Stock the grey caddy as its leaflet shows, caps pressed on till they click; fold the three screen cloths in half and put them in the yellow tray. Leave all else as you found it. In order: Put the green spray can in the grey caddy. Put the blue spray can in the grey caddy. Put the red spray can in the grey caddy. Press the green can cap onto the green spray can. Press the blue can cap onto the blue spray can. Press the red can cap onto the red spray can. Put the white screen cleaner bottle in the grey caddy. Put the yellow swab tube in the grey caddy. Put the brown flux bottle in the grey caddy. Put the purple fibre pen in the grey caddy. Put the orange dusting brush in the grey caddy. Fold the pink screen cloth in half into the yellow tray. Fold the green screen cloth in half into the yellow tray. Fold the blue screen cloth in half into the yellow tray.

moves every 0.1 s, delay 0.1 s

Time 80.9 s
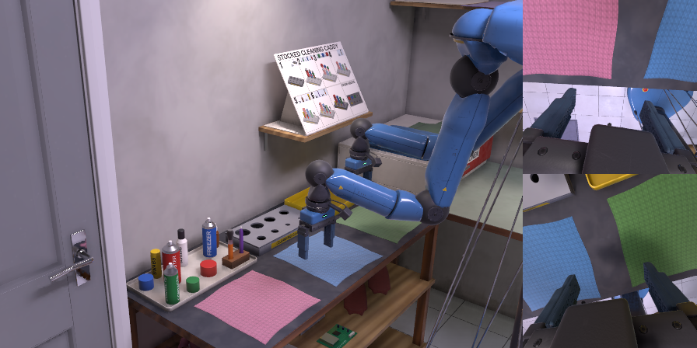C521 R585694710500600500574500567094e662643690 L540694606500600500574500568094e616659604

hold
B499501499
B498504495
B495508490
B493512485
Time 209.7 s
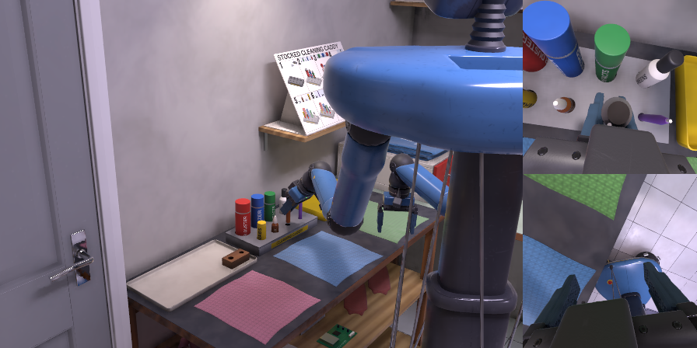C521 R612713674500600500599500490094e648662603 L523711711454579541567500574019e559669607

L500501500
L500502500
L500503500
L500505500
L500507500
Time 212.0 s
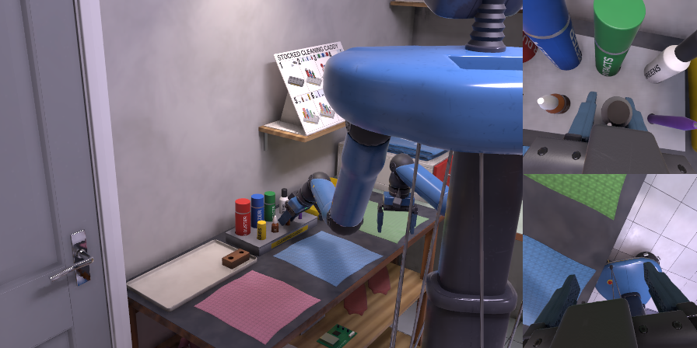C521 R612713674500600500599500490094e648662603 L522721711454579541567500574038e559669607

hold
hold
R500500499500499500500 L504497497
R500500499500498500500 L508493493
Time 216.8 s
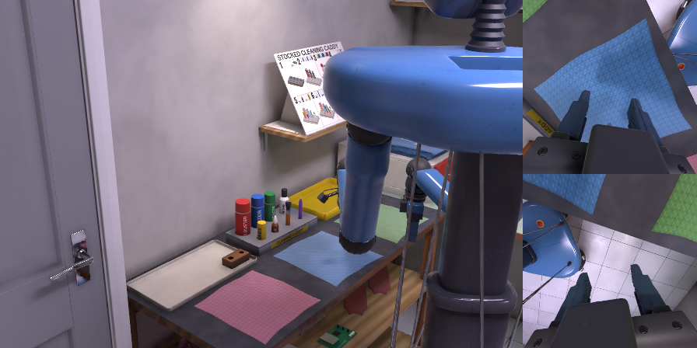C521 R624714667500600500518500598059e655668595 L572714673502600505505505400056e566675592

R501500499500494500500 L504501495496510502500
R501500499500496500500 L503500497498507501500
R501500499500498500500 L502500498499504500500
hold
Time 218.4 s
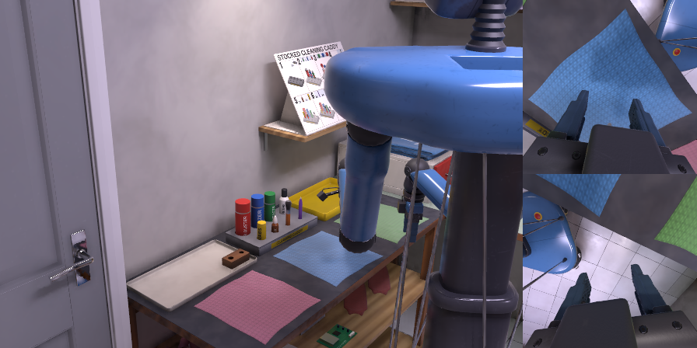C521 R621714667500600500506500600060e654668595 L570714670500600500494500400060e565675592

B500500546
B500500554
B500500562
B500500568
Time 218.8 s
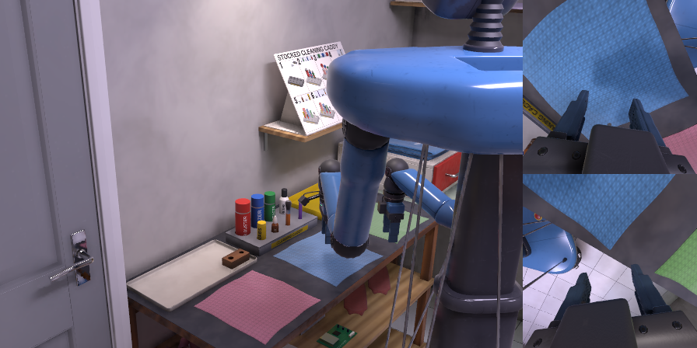C521 R604714667500600500493500600060e646668600 L552714662500600500507500400060e559675585

B500500572
B500500576
B500500578
B500500579
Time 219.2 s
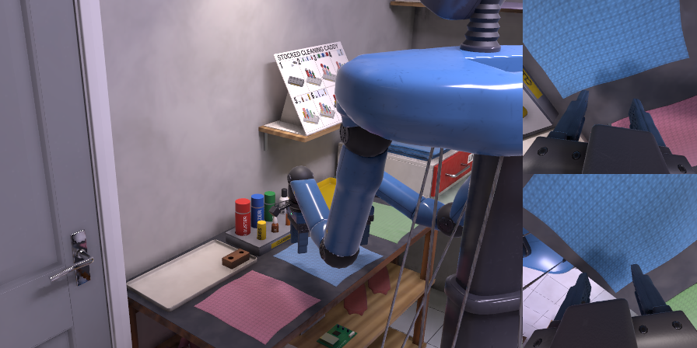C521 R576714661500600500471500596060e632668605 L527714645500600500529500404060e550675571

B500500579
B500500577
B500500574
B500500571
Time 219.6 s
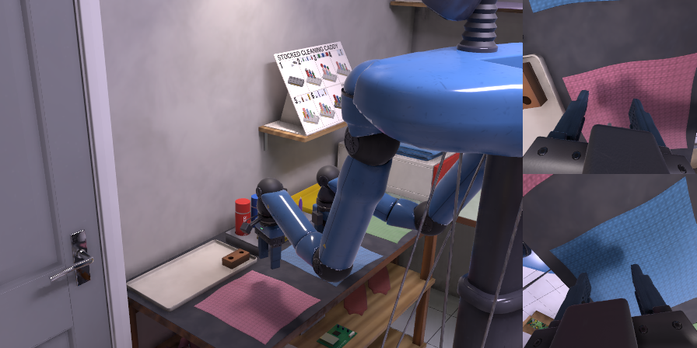C521 R549714648500600500449500586060e616668607 L505714621500600500551500414060e545675555

B500500565
B500500559
B500500551
B500500543
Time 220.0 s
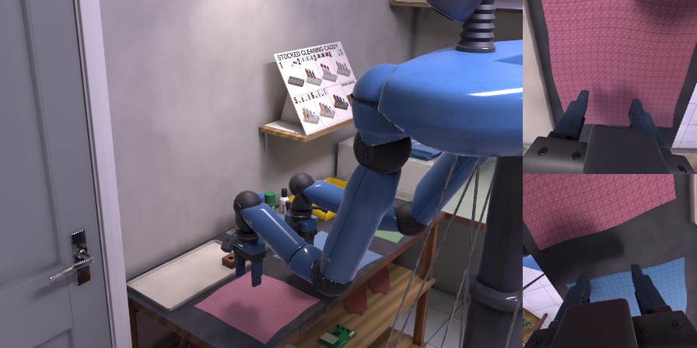C521 R529714632500600500433500574060e603668606 L491714597500600500567500426060e544675540

B500500535
B500500526
B500500515
hold
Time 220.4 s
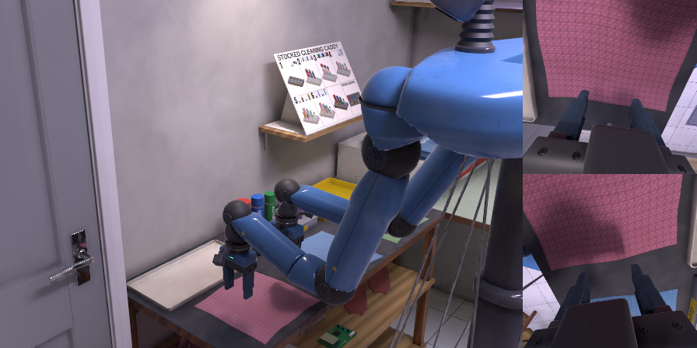C521 R519714622500600500425500566060e596668604 L486714583500600500575500434060e544675532

hold
hold
R500503500 L500503500
R500509500e500509500 L500509500e500509500
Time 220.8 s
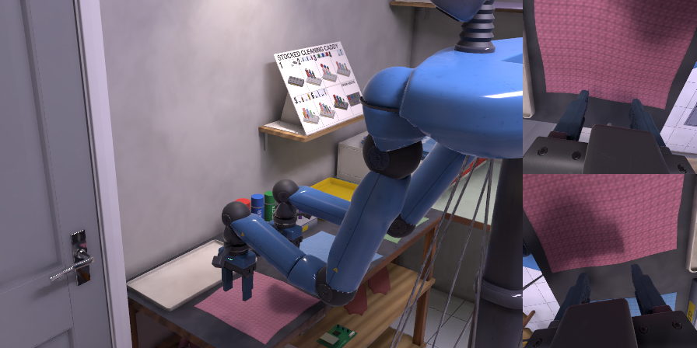C521 R518714621500600500424500565060e595668604 L485714582500600500576500435060e544675531

R500516500e500518500 L500516499e500518500
R500517500e500520500 L500517500e500520500
R500512500e500514500 L500512500e500514500
R500505500 L500505500
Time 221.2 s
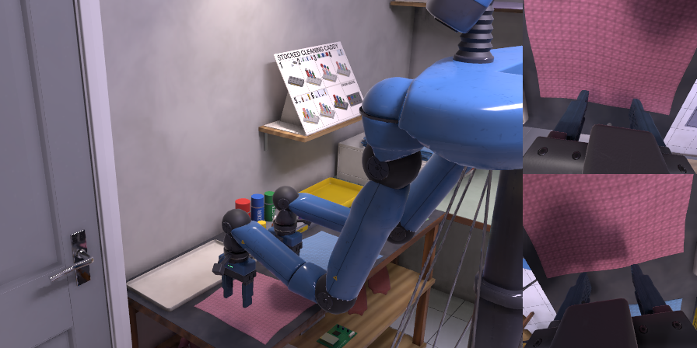C521 R518720621500600500424500565060e595674604 L485720582500600500576500435060e544681531

hold
hold
hold
hold
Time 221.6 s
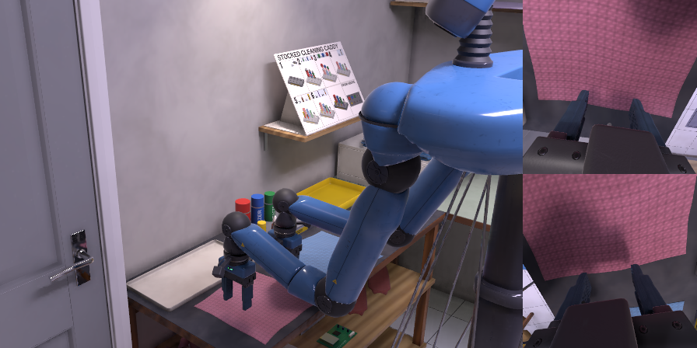C521 R518721621500600500424500565060e595676604 L485721582500600500576500435060e544682531

R499503499 L499503500
R499505499500499500500 L499505499500499500500
R498508499 L498509497
R497512498500499500500 L496512496500499500500
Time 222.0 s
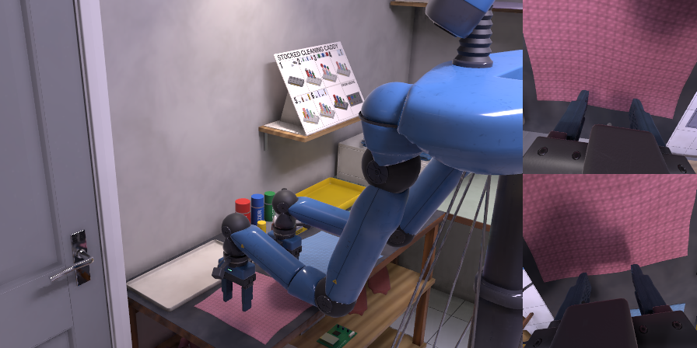C521 R518723621500600500424500565060e595676604 L485723582500600500576500435060e544682531

R496515497500498500500 L496515495500498500500
R496516498500498500500 L496516496
R497514499 L498514497500499500500
R498510500 L499511499
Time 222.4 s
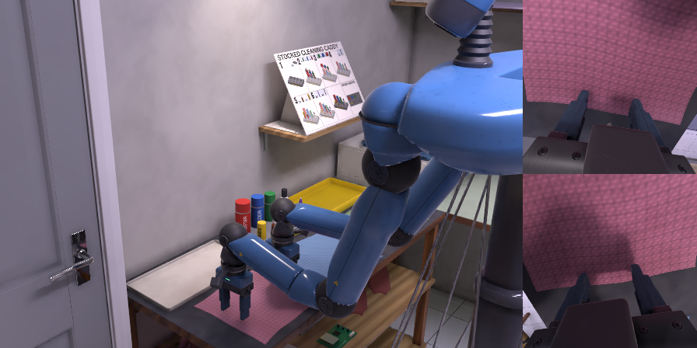C521 R516729620500600500422500563060e594675604 L483729580500600500577500437060e545682530

R499507500 L500507500
R500505500 L500505500
R501504500 L500504500
R501505500 L500505500
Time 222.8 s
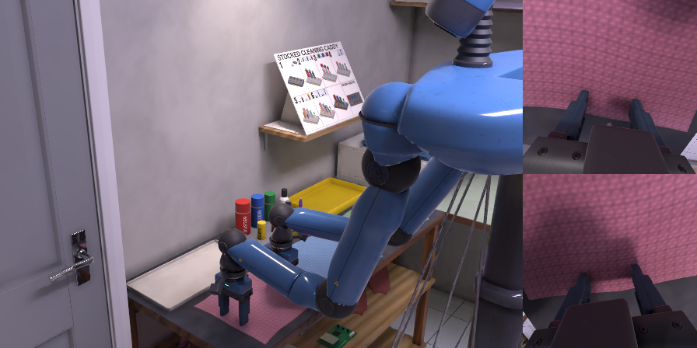C521 R516732620500600500422500563060e594675604 L483732580500600500578500437060e545682530

hold
hold
R501505500500500500494 L500505500500500500494
hold
L500504500
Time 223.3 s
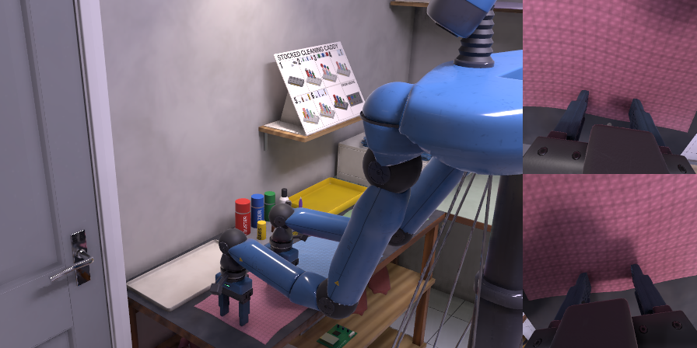C521 R516732620500600500422500563060e594675604 L483732580500600500578500437060e545682530

hold
hold
hold
R500504501500500500493 L500504500500500499493
hold
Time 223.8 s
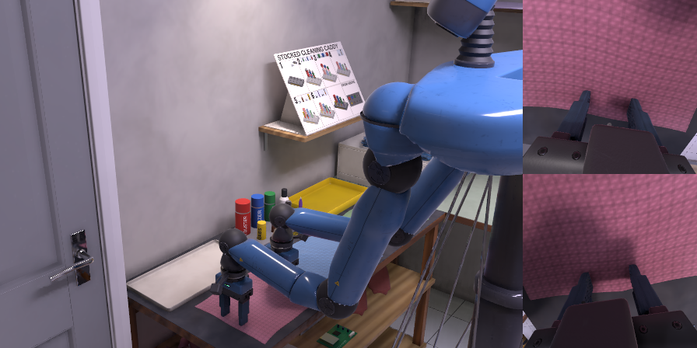C521 R516732620500600500422500563055e594675604 L483732580500600500578500437055e545682530

hold
hold
R499504501500500500494 L500504500500500500493
hold
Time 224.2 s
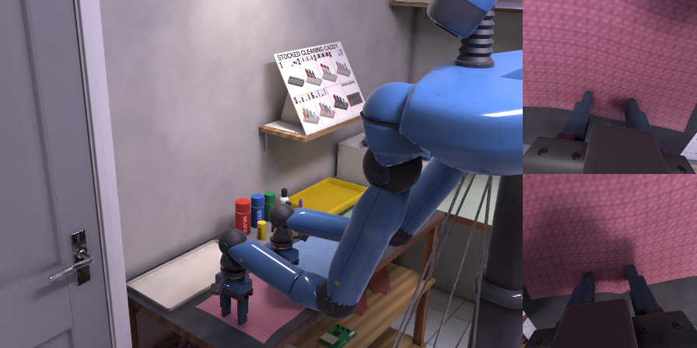C521 R516732620500600500422500563044e594675604 L483732580500600500578500437043e545682530

R500504501500500500497
hold
R500504500500500500495 L500504500501500499494
hold
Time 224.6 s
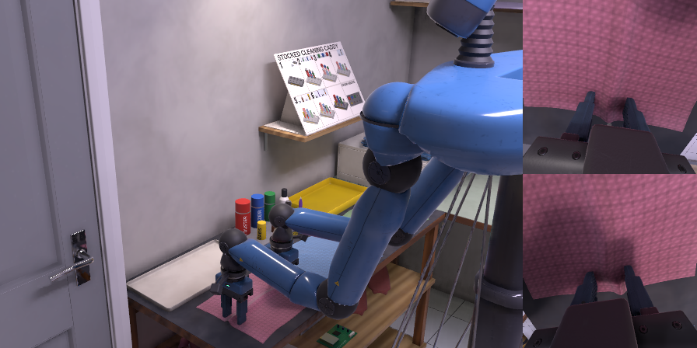C521 R516732620500600500422500563037e594675604 L483732580500600500578500437038e545682530

L500504500500500500500
hold
R500504501500500500493 L499504500500500500493
hold
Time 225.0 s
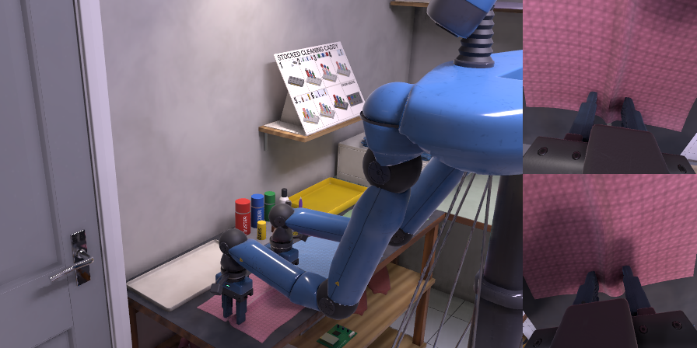C521 R516732620500600500422500563031e594675604 L483732580500600500578500437032e545682530

hold
hold
R500504501500500500493 L499504500500500500493
hold
hold
